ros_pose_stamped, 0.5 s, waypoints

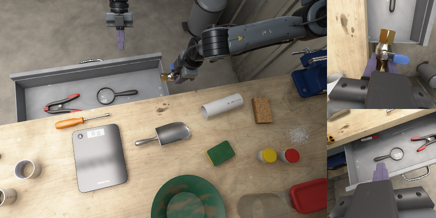R 238 -309 229, 71 0 -71, 0 -100 0, 0. L 368 -91 214, 0 -17 -99, -100 0 0, 26. Base. Camera 746 -273 1030, -29 13 -95, 7 99 12
right_pose: {position: {x: 0.2376, y: -0.3088, z: 0.2286}, orientation: {x: -0.924, y: 0.002, z: -0.383, w: 0.001}}
right_gripper: {position: 0.0000}
left_pose: {position: {x: 0.3680, y: -0.0907, z: 0.2136}, orientation: {x: 0.705, y: -0.704, z: 0.061, w: 0.060}}
left_gripper: {position: 0.0256}
base: {forward: 0.0000, left: 0.0000, turn_left: 0.000}

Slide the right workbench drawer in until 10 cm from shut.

right_pose: {position: {x: 0.2371, y: -0.3102, z: 0.2295}, orientation: {x: -0.924, y: 0.003, z: -0.383, w: -0.001}}
right_gripper: {position: 0.0003}
left_pose: {position: {x: 0.3669, y: -0.0918, z: 0.2141}, orientation: {x: 0.705, y: -0.704, z: 0.062, w: 0.061}}
left_gripper: {position: 0.0000}
base: {forward: -0.0489, left: -0.0779, turn_left: -0.009}
